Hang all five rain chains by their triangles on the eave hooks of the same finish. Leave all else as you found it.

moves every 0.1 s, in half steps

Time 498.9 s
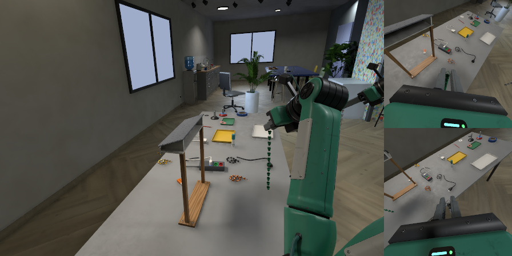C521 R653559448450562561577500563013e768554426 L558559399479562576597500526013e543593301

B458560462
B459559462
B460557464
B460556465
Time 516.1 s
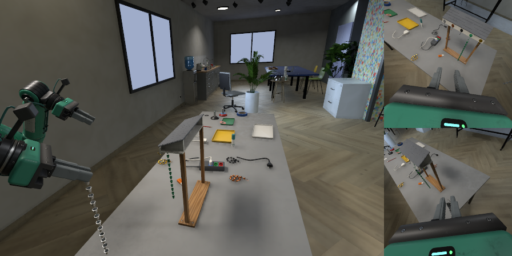C521 R436559343564562545558500418013e403554230 L394560441577562515519500402031e296594463

B499539472
B499542470
B499545467
B499549465
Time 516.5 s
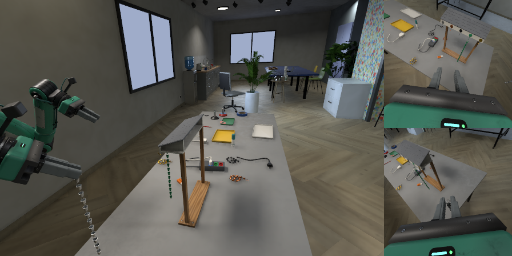C521 R429559346568562539550500413013e386554236 L395560448578562508510500400031e300594478

B499552463
B499554461
B500557459
B500560457
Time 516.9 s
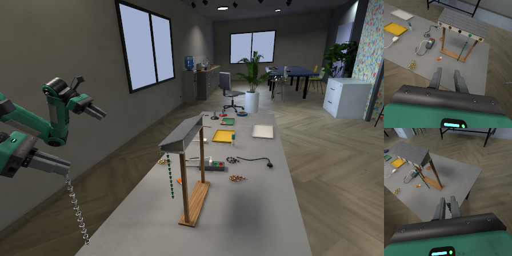C521 R420559351572562531539500408013e364554247 L399559456579562498498500400031e307594497

B499562455
B499564454
B500565453
B500567452
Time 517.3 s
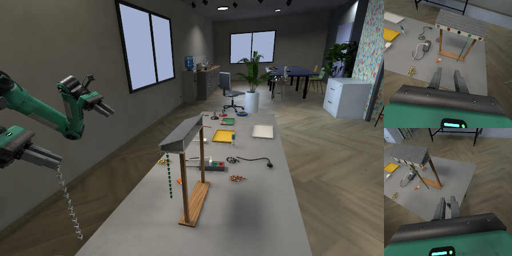C521 R410559358576562520525500403013e341554262 L404559465578561487484500401031e319594518

B500569450
B500571449
B500573447
B499574447
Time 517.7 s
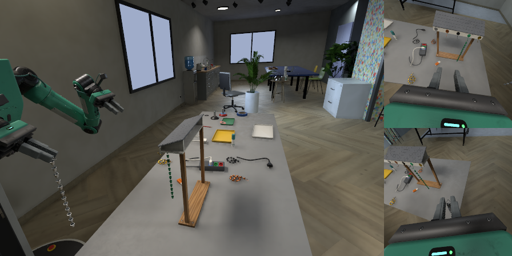C521 R400559367578562508510500400013e317554283 L411560474575562475469500405031e335594539

B499575446
B500575446
B500576445
B500577445
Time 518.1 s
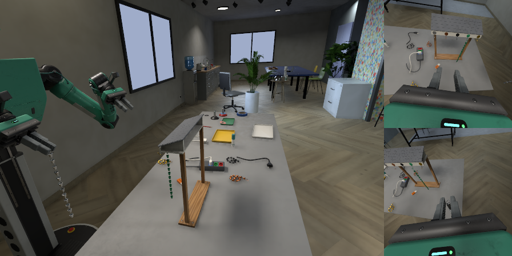C521 R392559379579562495493500400013e296554310 L420560482570562463453500412031e356594559

B500576446
B500577445
B500575445
B500575445
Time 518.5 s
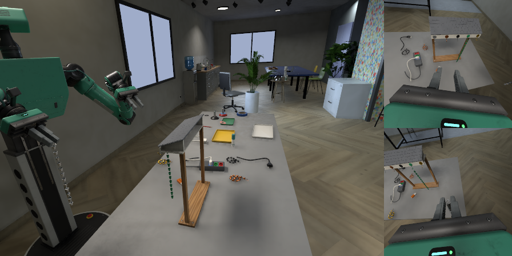C521 R385559392577562482477500403013e279554339 L430560489563562452439500421031e380594575

B500576445
B500574447
B500573448
B500572448
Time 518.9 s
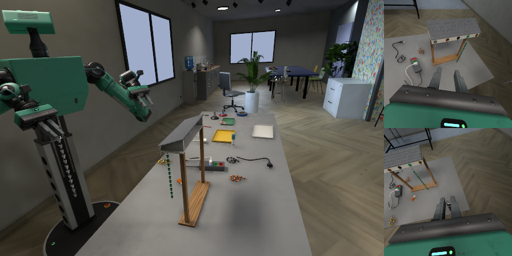C521 R381559405573562470462500408013e268554370 L441560494554562443427500431031e405594587

B500571449
B500570450
B500566452
B499565453
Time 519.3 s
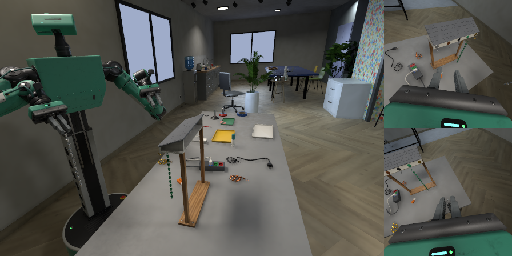C521 R379559418567562459448500414013e262554401 L452560496545562435418500443031e431594594

B499563455
B499562456
B500559457
L499498502 B500556459
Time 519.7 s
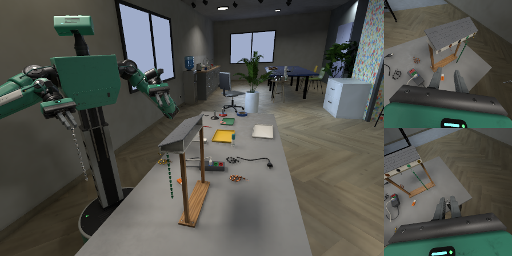C521 R379559429561562451437500422013e261554428 L462560497536561430411500454031e454594597

B499552462
B499550464
B499547466
B499545468
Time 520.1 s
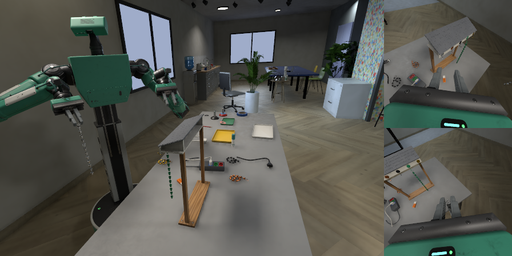C521 R380559438556562445429500429013e262554450 L469560497528562426407500464031e473594597

B499541471
B499538473
B499534475
B499530478
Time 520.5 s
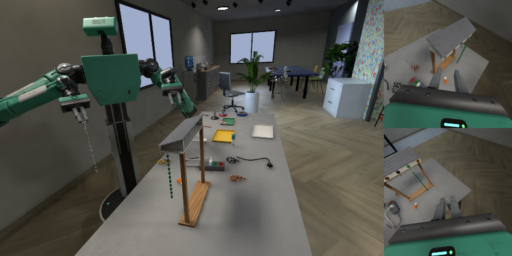C521 R381559445551562440424500435013e265554467 L476560497522562424404500472031e487594596

B499527481
B499524483
B500519486
B500515489
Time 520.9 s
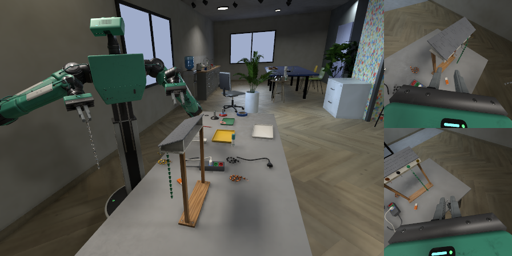C521 R382559448549562438421500438013e268554477 L479560496519562423403500476031e496594594

B499512491
B499508494
hold
hold
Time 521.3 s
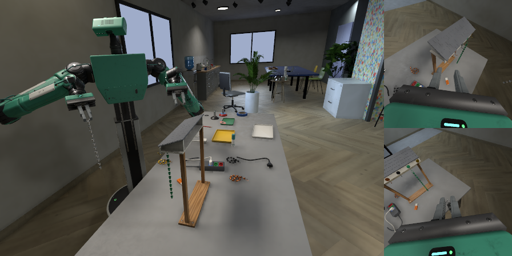C521 R383559450547562437420500440013e269554481 L480560496517561423403500478031e499594593

hold
L507506505
L520518509500498500500
L537534516502496501500
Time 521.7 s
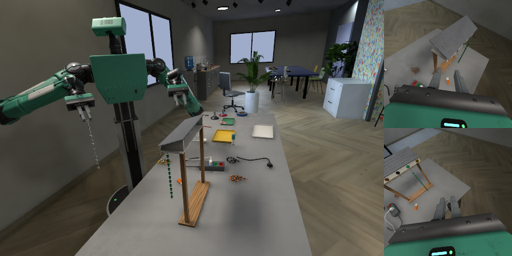C521 R382559449548562437420500440013e269554481 L482562496518562423403500477031e500595597

L552548519502496501500
L565564523503494499500
L572572525503494499500
L577574526503494499500
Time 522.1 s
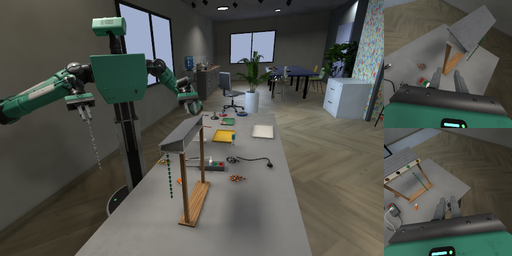C521 R383559450548562437420500440013e268554481 L495575500520563425404500473031e500596614

L578576527502492501500
L578576527502492501500
L577574526503492499500
L575574525504492501500
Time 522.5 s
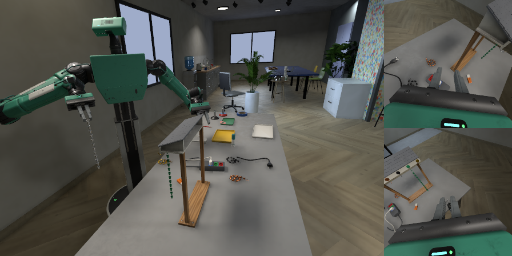C521 R383559450547562437420500440013e269554481 L512592506524565428405500468031e498595630

L577576526504492501500
L577576526503494499500
L577576526503494499500
L577574526503492502500
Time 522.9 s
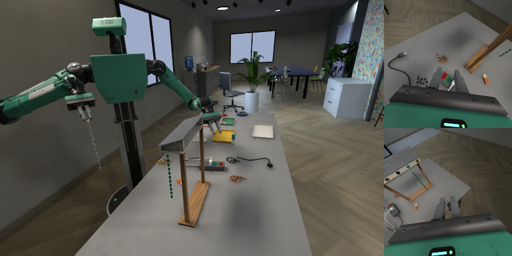C521 R383559450547562437420500440013e269554481 L531611511527567431407500463031e497593638

L577574526503492502500
L574574527503492499500
L576574528503492499500
L577576526502494501500
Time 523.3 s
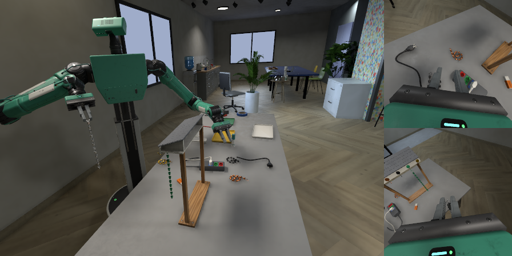C521 R383559450547562437420500440013e269554481 L548628517530569434409500458031e497592640

L572574523502494501500
L564576517503494499500
L552578509503494499500
L534570499
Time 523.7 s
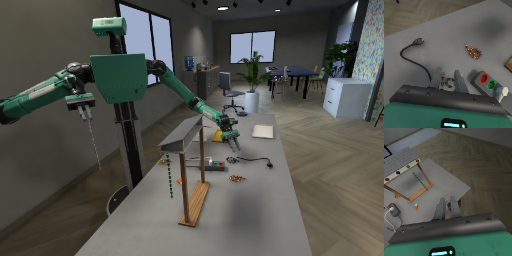C521 R383559450547562437420500440013e269554481 L561645519532570437411500455031e498593636

L519558494
L509542494
L501526496
L499510497
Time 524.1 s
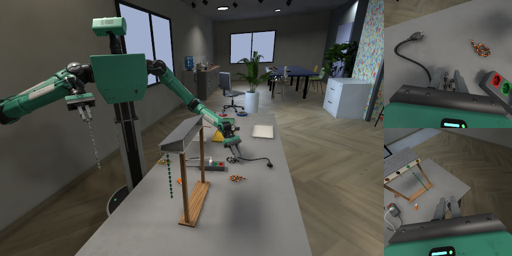C521 R383559450547562437420500440013e269554481 L563654518532570437411500454031e497595631

hold
hold
hold
hold
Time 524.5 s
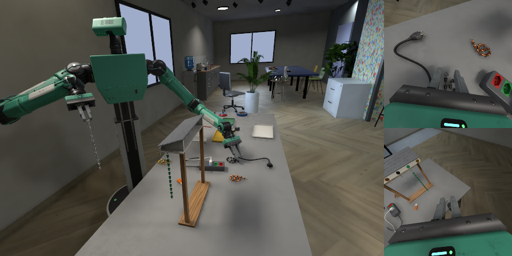C521 R383559450547562437420500440013e269554481 L563654518532570437411500454031e497595630

hold
hold
hold
hold
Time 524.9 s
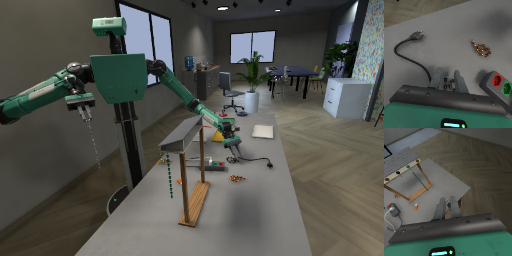C521 R383559450547562437420500440013e269554481 L563654518532570437411500454031e497595630

hold
L497496501
hold
hold
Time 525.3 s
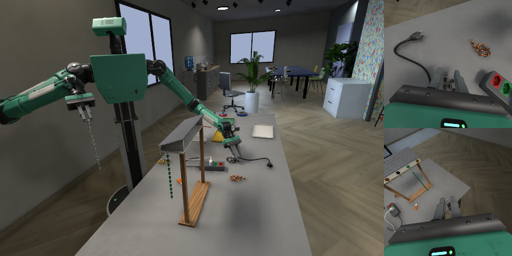C521 R383559450547562437420500440013e269554481 L563653518532570437411500454031e497595630

hold
L500508500500500500496
L502520497500500500491
L503528495
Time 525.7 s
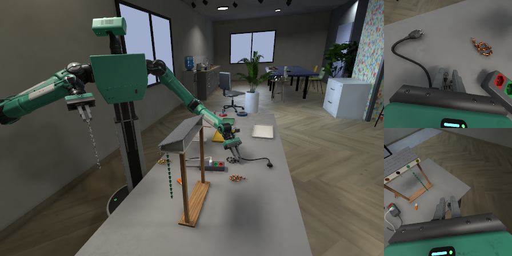C521 R383559450547562437420500440013e269554481 L563656517532570437411500455022e497596629

L505530496500498500500
L501522498
L499512502
L499504502
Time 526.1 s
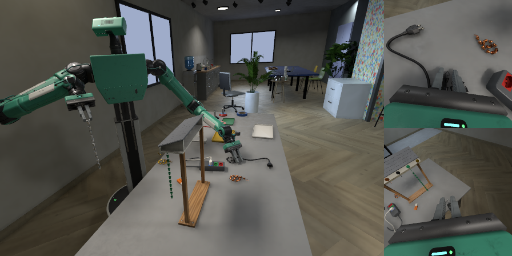C521 R383559450547562437420500440013e269554481 L564661517533571437411500454022e496597626

hold
hold
L500498500500500500485
hold
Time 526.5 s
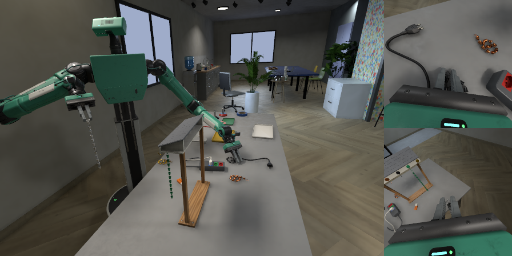C521 R383559450547562437420500440013e269554481 L564661517533571437411500454014e496597626

hold
L499496502
hold
hold
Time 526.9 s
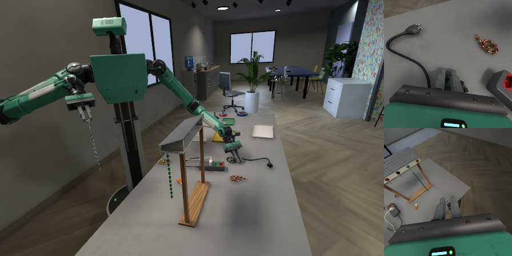C521 R383559450547562437420500440013e269554481 L564661517533571437411500454013e496597626

L499498502
hold
hold
R508500506498498499500 L499492502
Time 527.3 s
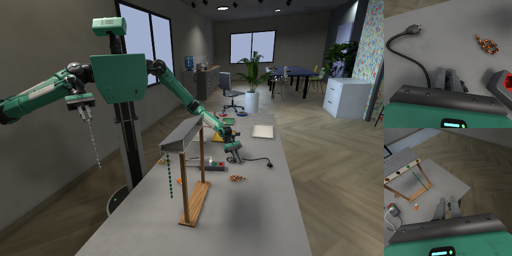C521 R383559450547562437420500440013e269554481 L564661517533571437411500454013e496597626

R524504511497496498500 L497484505
R545510519495490497500 L494468508
R563516524495486494500 L494452513
R582520532491484492500 L490432518
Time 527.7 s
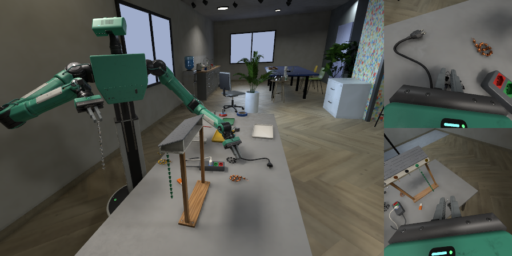C521 R394562453554558439425501434013e275559479 L563653519533571437411500454013e497596630

R596522537490482490500 L487416523
R601522540490480490500 L487406523
R601522540491478489500 L489400519
R599522539491478489500e570548504 L490398515502500501500
